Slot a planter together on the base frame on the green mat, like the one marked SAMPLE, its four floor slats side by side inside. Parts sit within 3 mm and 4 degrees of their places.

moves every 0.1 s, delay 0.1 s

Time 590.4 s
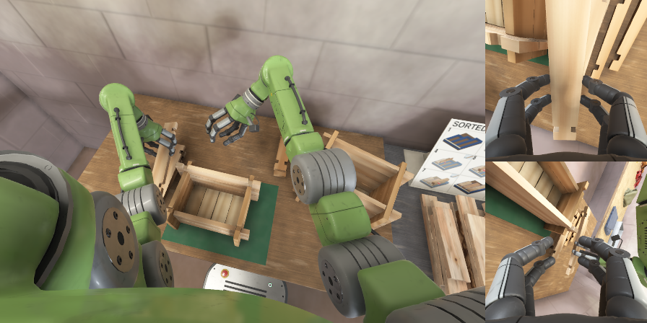C560 R480643354435571472435429472038t518473647i518527646m482527646r482473647e537596295 L428664359527596502404527498044t518530646i518470646m482470646r482530646e440617287 E513560

R501499498 L547481506502484478500
L557491508503484478500
L558493509504484478500
L552488508505485480500
L537485505505488485500
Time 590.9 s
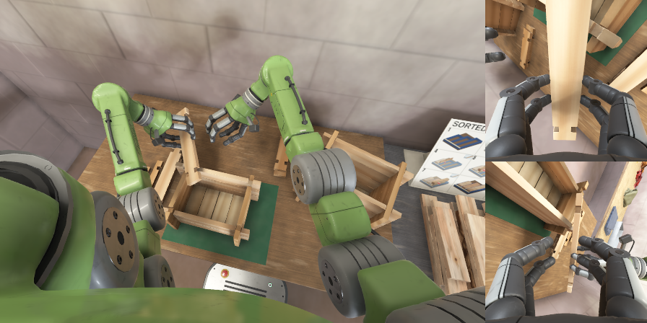C560 R479643354435571472435429472038t518473647i518527646m482527646r482473647e537596296 L454656364558580519424560476044t518530646i518470646m482470646r482530646e445619279 E513560

L522484502504492489500
L510489500
hold
L501499499501500499500
hold
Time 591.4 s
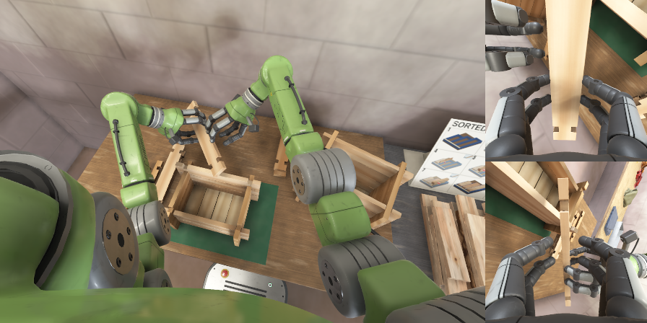C560 R479643354435571472435429472038t518473647i518527646m482527646r482473647e537596296 L462651366565571528435570472044t518530646i518470646m482470646r482530646e447620276 E513560

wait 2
L501499498
hold
R501499498 L502500498
hold
L501499498
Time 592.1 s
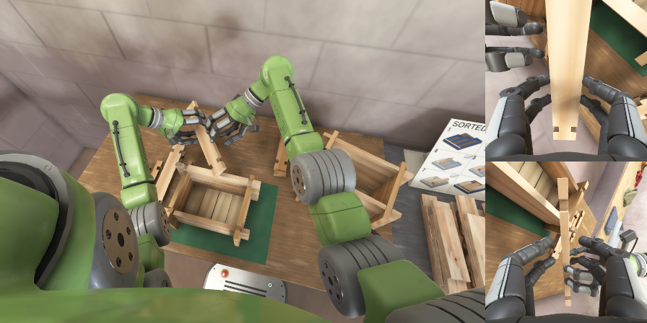C560 R479643354435571472435429472038t518473647i518527646m482527646r482473647e537596296 L463651366565570528435571472044t518530646i518470646m482470646r482530646e447620276 E513560

hold
hold
R494507495t500505500i500495500m500496500r500505500
R487515493501500500500
R486518493t500505500m500496500r500505500
R489513495t500505500i500495500m500496500r500505500
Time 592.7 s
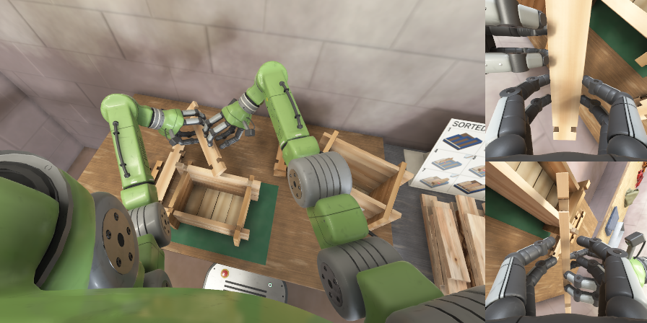C560 R476647352435571472435430471030t518477647i518523646m482524646r482477647e535598295 L463651365565570528435571472044t518530646i518470646m482470646r482530646e447620276 E513560

R494508496t500505500i500495500m500496500r500505500
Rt500505500i500495500m500496500r500505500
Rt500505500i500495500m500496500r500505500
Rt500505500i500495500m500496500r500505500
Rt500505500i500495500m500496500r500505500
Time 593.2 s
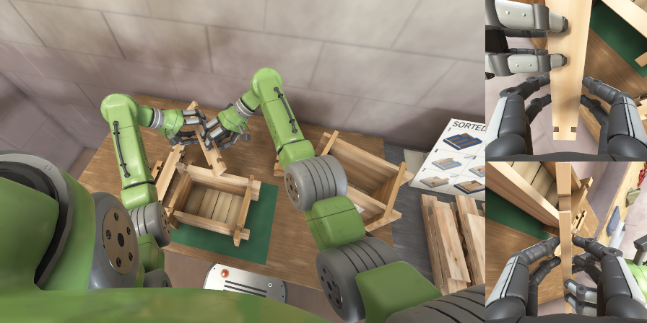C560 R474650352435571472435430471016t518485647i518517647m482519646r482484647e534600294 L463651365565570528435571472044t518530646i518470646m482470646r482530646e447620276 E513560

Rt500505500i500495500m500496500r500505500
Rt500499500i500500499m500496500r500505500
Rt500499500m500496501r500501500
Rt500509496i500487495m500490496r500512495 Lt500490497i500515496m500515496r500485496
R501499498t500523489i500470485m500472485r500529483 Lt500497499i500505499m500505499r500495499
Rt500532481i500457472m500459471r500543469 Lt500501500i500499500m500499500r500501500
Rt500533479i500456469m500457469r500544467 L500498498t500501500i500499500m500499500r500501500
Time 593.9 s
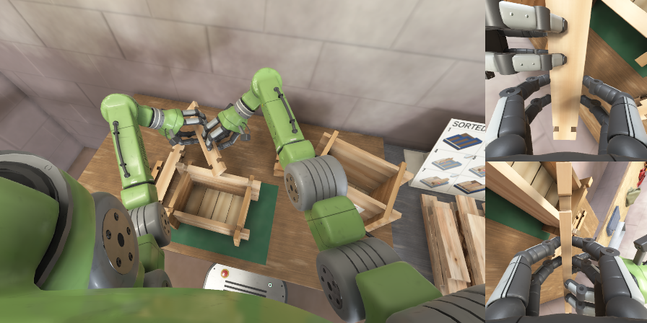C560 R474650351435571472435430471008t518489646i518513646m482513646r482489646e534600294 L463651365565570528435571472046t518531646i518469646m482469646r482531646e447620276 E513560

Ri500456469m500458470 Lt500502500i500498500m500498500r500502500
L497496497t500502500i500498500m500498500r500502500
R501499498501499500500r500543468 L494492496t500506500i500495500m500495500r500506500
R503498493501497498500 L488485493i500494500m500494500r500506500
R504497485502494496500 L481479491e494493503
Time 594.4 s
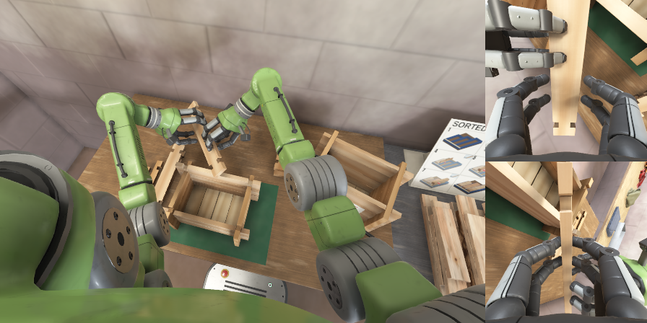C560 R474650351437572471435430470008t518489646i518513645m482513646r482489646e534600294 L460648364565570528435571472057t518537646i518464646m482464646r482536646e446619275 E513560

R507496473505489492500e498500495 L473476489500502500500e490490507
R509495463507485489500 L468479490500505500500m500499500
R511495456509482487500 L465498497500510500500
R512496454509481486500 L466518505499515500500
R512495456510480487500 L474523509500514500500t500501500
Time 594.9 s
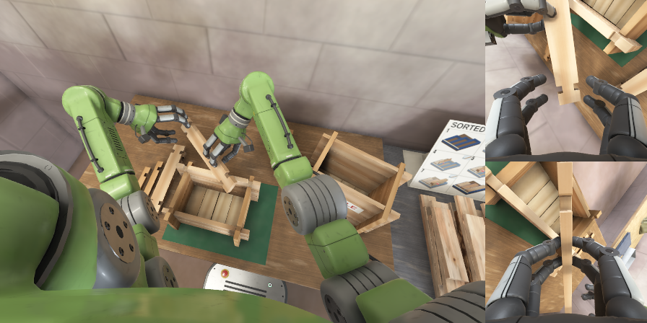C560 R479650333459586469434449445008t518489646i518513645m482513646r482489646e532603281 L443646362569570519433571481061t518538646i518461646m482462646r482538646e438615284 E513560

R512496456510480488500 L484519508500510501500
R511497455511480488500 L493511503500506501500
R509499454512480489500
R503504454513480490500
R496510456513480491500
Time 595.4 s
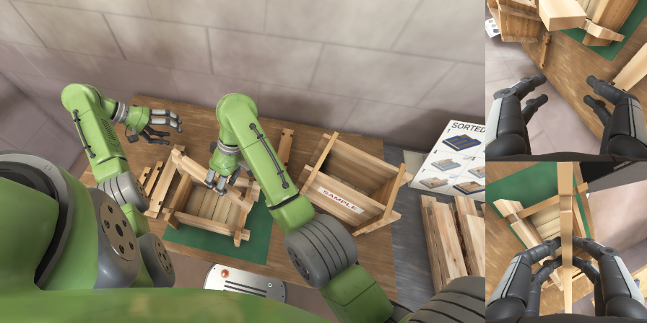C560 R484650311487597480450476416008t518489646i518513645m482513646r482489646e534606259 L439651364570570512431571488061t518539646i518461646m482462646r482538646e434613290 E513560

R489516459514481492500
R486519463513482493500i500456468
R489518472510486496500
R494515481506491498500
R498512489503496499500
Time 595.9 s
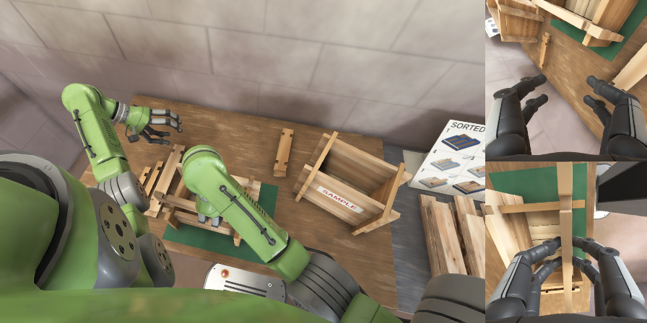C560 R480658296500600498473498404008t518489646i518513645m482513646r482489646e535615248 L439651364570570512431571487061t518539646i518461646m482462646r482538646e434613290 E513560

R500509495
R501506498
R500504499
R500501499
hold
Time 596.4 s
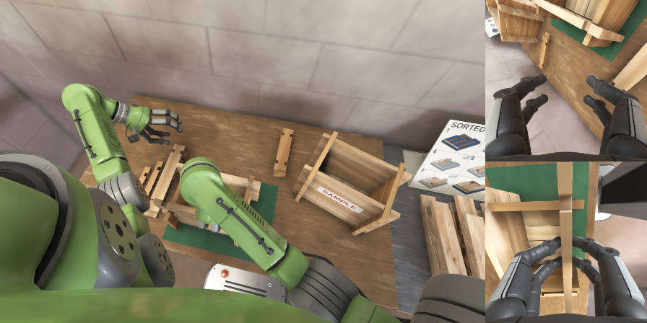C560 R479662295500600500475500403008t518489646i518513645m482513646r482489646e536618246 L439651364570570512431571487061t518539646i518461646m482462646r482538646e434613290 E513560

hold
hold
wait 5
L500500499
R501499500
Ri500455467m500459471r500542469 L501499499
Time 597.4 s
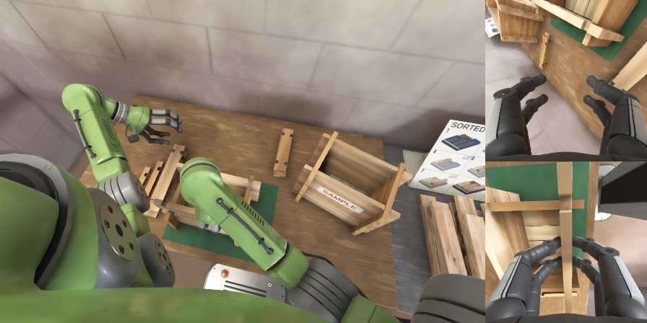C560 R479662295500600500475500403008t518489646i518513645m482513646r482489646e536618246 L439651364570570512431571487061t518539646i518461646m482462646r482538646e434613290 E513560

hold
L501499499
R500500498
R500502499
R501505500
R501507500
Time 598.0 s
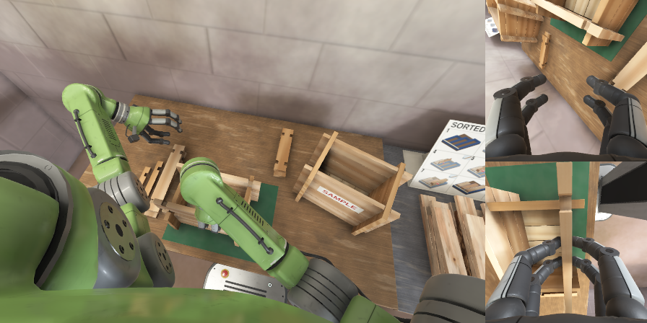C560 R479663295500600500475500403008t518489646i518513645m482513646r482489646e536619246 L439651365570570512431571487061t518539646i518461646m482462646r482538646e434613290 E513560

R501507499e499507501
R501507499e500507500
R501507499e500506500
R501506499
R501506498
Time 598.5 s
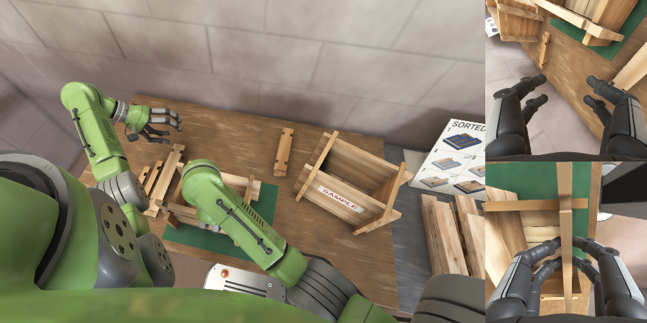C560 R479666295501600500475500403008t518489646i518513645m482513646r482489646e536620246 L439650365570570512431571487061t518539646i518461646m482462646r482538646e434613290 E513560

R501505498
R501505499
R500507499
R501508499
R501506499
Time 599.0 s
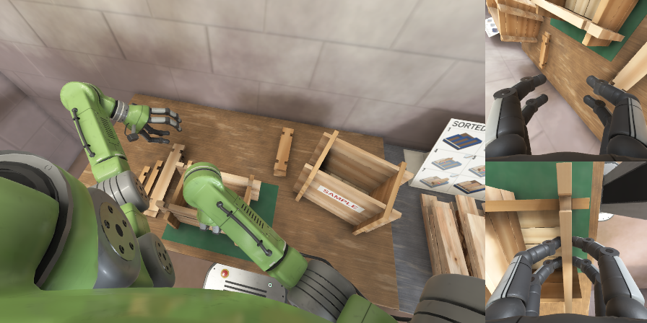C560 R479669295500600500475500403008t518489646i518513645m482513645r482489646e536622246 L439650365570570512431571487061t518539646i518461646m482462646r482538646e434613290 E513560

hold
hold
hold
Rt500517491i500474486m500477489r500524488
Rt500501500i500499500m500499500r500501500 L500498499
Rt500499500i500501500m500501500r500499500
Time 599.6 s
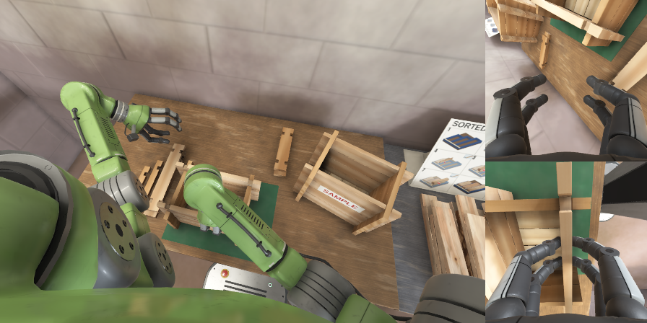C560 R479670295500600500475500403009t518489646i518514646m482514646r482489646e536622246 L439650365570570512431571487061t518539646i518461646m482462646r482538646e434613290 E513560

R501499499t500499500i500501500m500501500r500499500
R501496499t500498499i500501499m500501499r500499499
R501491499t500498499i500501499m500501499r500498499 L502499498500500501500
R502481500t500490500i500508500m500508500r500490500 L510502498500501503500
R505474503500502500500t500489501i500511501m500511501r500488501 L522505498500502505500
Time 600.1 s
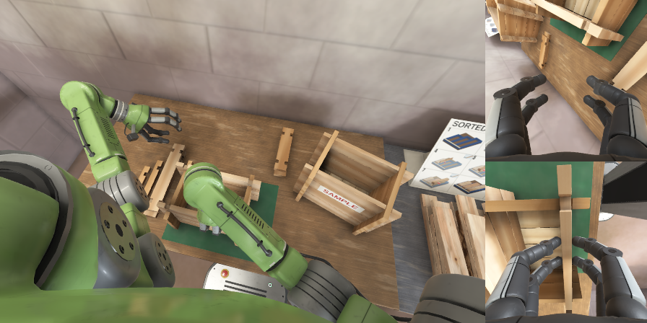C560 R479666295500600500475500403018t518484646i518518645m482518646r482485646e536621246 L440650364569571512430570488061t518539646i518461646m482462646r482538646e435613290 E513560

R515473512498507500500i500509501m500509501r500490501 L539510499499504508500
R527476522497513501500i500503500m500503500r500495500 L553514499498505511500
R538480531496519502500 L562516499499506513500
R544482537496522502500i500499500m500499500 L564517498499507513500
R547483539496523502500 L564517497499507513500
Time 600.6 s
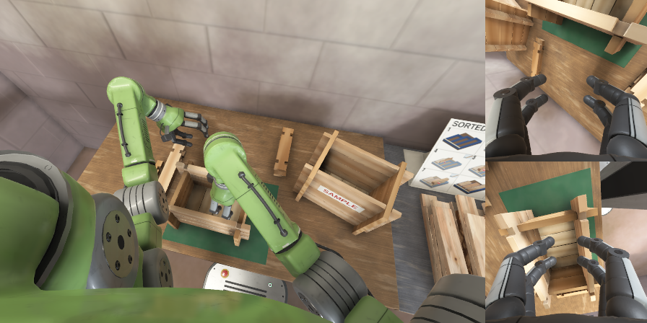C560 R493655308497600495451494413034t518475647i518525646m482525646r482475646e538612251 L466658364554584504416555493061t518539646i518461646m482462646r482538646e447619287 E513560

R547483539496523502500 L564517498500506514500
R547483540496524503500 L564517498500506514500
R546483539497524503500 L564517498501507513500
R548483538497523504500 L564518498501507513500
R550484535498523504500 L564518498501506514500
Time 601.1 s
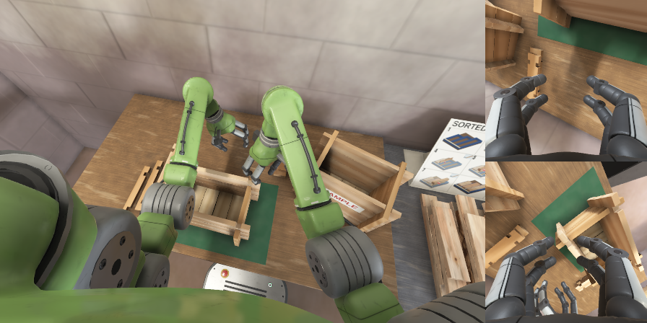C560 R517646329487599490421484441034t518475647i518525646m482525646r482475646e543603262 L498668364532595498405532504061t518539646i518461646m482462646r482538646e462621290 E513560

R554487529498524504500 L565517497502506514500
R557490522499524504500 L565517497502507513500
R560492516499523504500 L564517497502507513500
R561493512499523504500 L562517497503506513500
R562494511500524504500 L551518497503505510500
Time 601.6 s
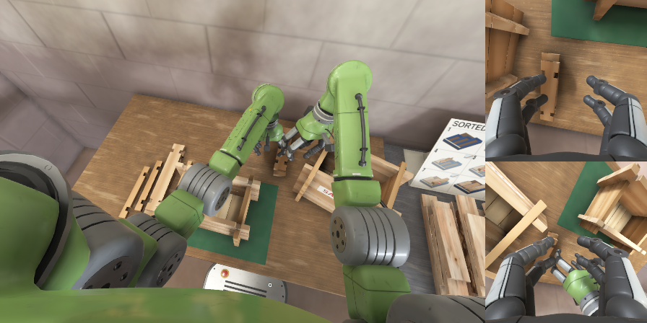C560 R546641341475597494405474480034t518475647i518525646m482525646r482475646e554597269 L530678363507600498402507516061t518539646i518461646m482462646r482538646e483615299 E513560

R562495511500524505500 L536518498502504507500
R560495511501523505500 L519514499
R555495510501521504500 L506509500501501501500
R541496507501516502500
R525496505501511501500 L497501499
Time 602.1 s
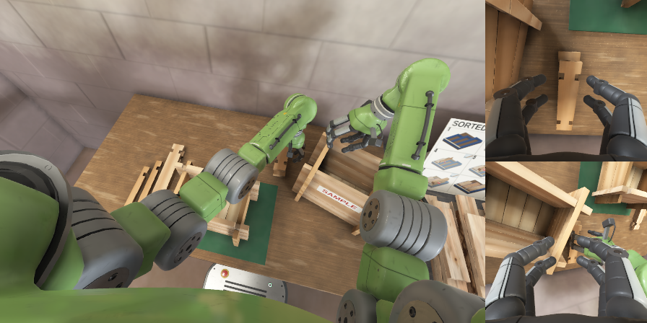C560 R575639347466594505407466516034t518475647i518525646m482525646r482475646e566594273 L540685362499600500402499520061t518539646i518461646m482462646r482538646e491611303 E513560

R511497502
R502498500500502499500
hold
hold
hold
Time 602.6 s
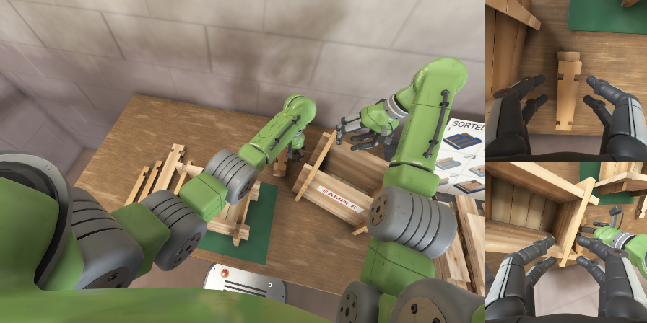C560 R578639348467594507408466521034t518475647i518525646m482525646r482475646e568594274 L540685362500600500402500520061t518539646i518461646m482462646r482538646e492612303 E513560

hold
R498499499 L498499499
R497499499 L497498499
hold
R497499499
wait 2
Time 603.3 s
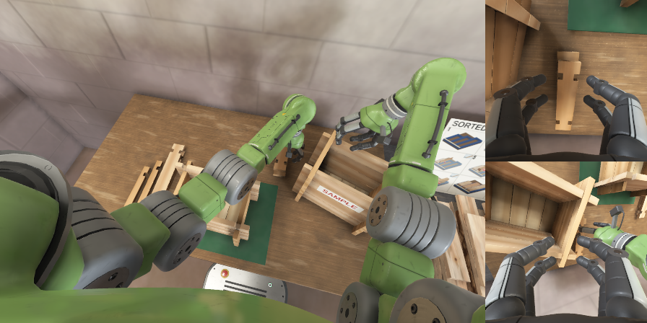C560 R578639348467594507408466521034t518475647i518525646m482525646r482475646e567594274 L539685363500600500402500520061t518539646i518461646m482462646r482538646e491612302 E513560

L497503499500502500500
L496509500500504500500
L495518500500504500500
L496525500500503500500
L497527499
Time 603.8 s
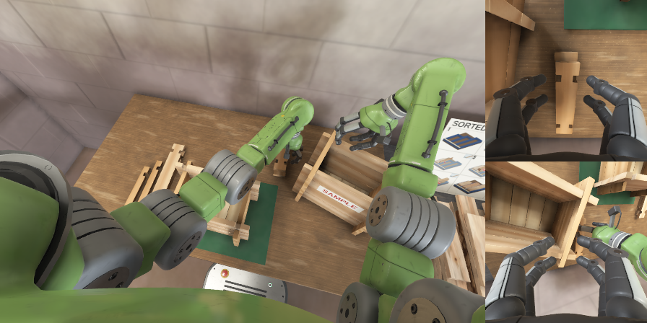C560 R578639348467594507408466521034t518475647i518525646m482525646r482475646e567594274 L538690363500600499403500525061t518539646i518461646m482462646r482538646e491613304 E513560

L498523499501501499500
R499499499 L499516499
L499508499
hold
hold
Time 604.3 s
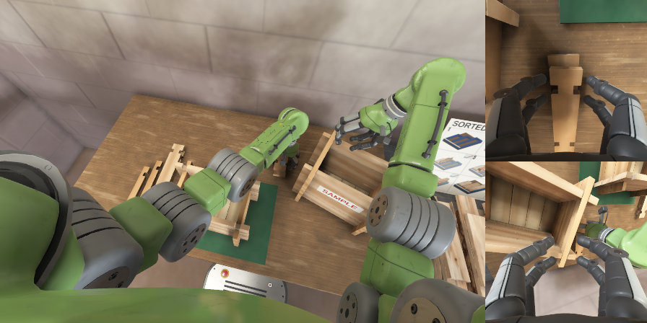C560 R578639348467594507408466521034t518475647i518525646m482525646r482475646e567594273 L538699363500600500403500526061t518539646i518461646m482462646r482538646e492614304 E513560

L499499499
hold
Rt500498500i500502500m500502500r500498500 Lt500497500i500503500m500503500r500497500
R499499499 Lt500495500i500505500m500505500r500495500
R499498499 L498500499
Lt500495500i500505500m500505500r500495500
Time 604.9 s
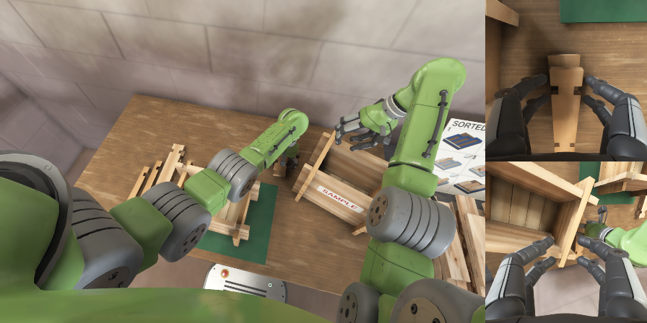C560 R578639348467594507408466521036t518474647i518526646m482526646r482474646e567594274 L538700363500600500403500526057t518536646i518463646m482463646r482536646e492614304 E513560

Lt500496500i500505500m500505500r500495500
Lt500496500i500505500m500505500r500495500
Lt500496500i500505500m500505500r500495500
Lt500498500
Lt500492498i500513497m500513497r500487497
Lt500485496i500522494m500522494r500478494
Lt500483495i500524492m500524492r500476492
L499496499i500523493m500523493
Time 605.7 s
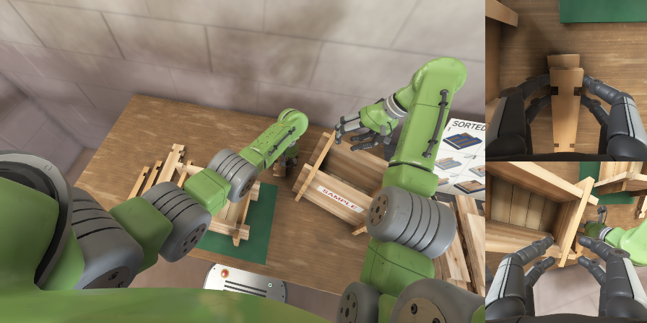C560 R578638348467594507408466521037t518473647i518527646m482527647r482473646e567594274 L538700363500600500403500526044t518530646i518470646m482470646r482530646e492614304 E513560

R497499499500500501500 L499493499
R490500501501500503500 L498486499
R481501505502500505500 L496480498499500499500t500485496r500477493
R466503511502500509500e496514506 L488473496498499495500
R453503516503500513500 L478469494497499490500e470515485
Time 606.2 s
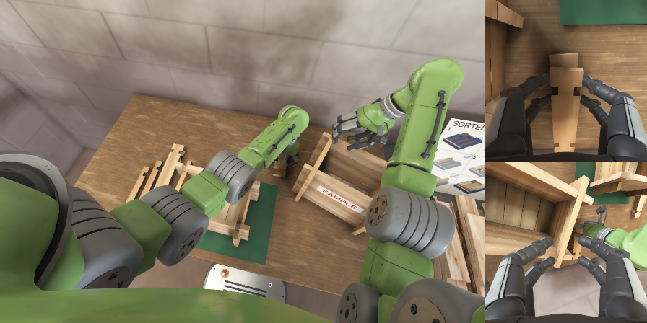C560 R572639350462592509410461520037t518473647i518527646m482527647r482473646e566596274 L537694363501600499403501526044t518530646i518470646m482470646r482530646e488615302 E513560

R445505518504500516500 L466467491496499484500
R443508518505500517500 L458466489495499480500
R444514518505500518500 L455465488494499478500
R446520517504501518500 L455465488494499478500
R448525517504501517500 L456466488494499479500
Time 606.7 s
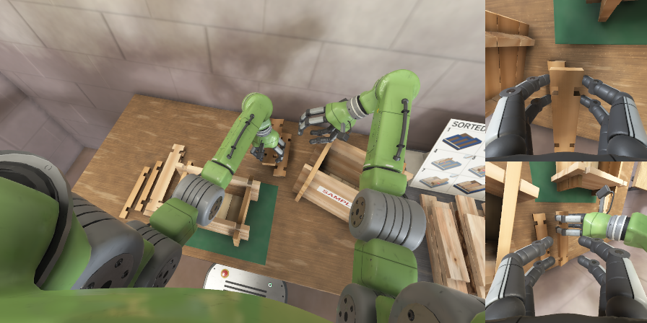C560 R545644359437577513425436517038t518473647i518527646m482527647r482473646e562605277 L520677358533594493408533522044t518530646i518470646m482470646r482530646e467623290 E513560

R451527517505501516500 L460469489494499480500
R457525515504501514500 L469476492495500484500
R464522511503501510500 L479484494496500489500
R476515507502501506500 L490492497
R486509502 L497497498499500498500
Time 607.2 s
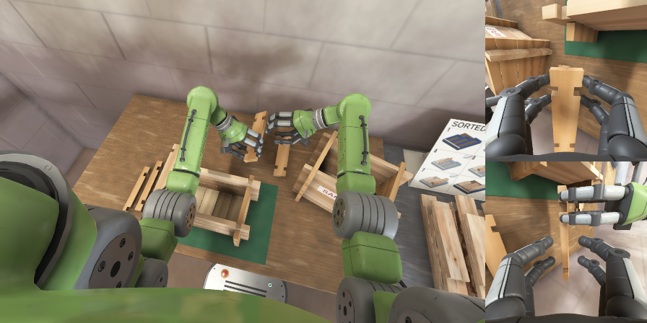C560 R522656367422560517442420514038t518473647i518527646m482527647r482473646e558612281 L505664353557581488421559518044t518530646i518470646m482470646r482530646e458623285 E513560

R495503500
R499501498501500500500 L500499498
hold
hold
hold
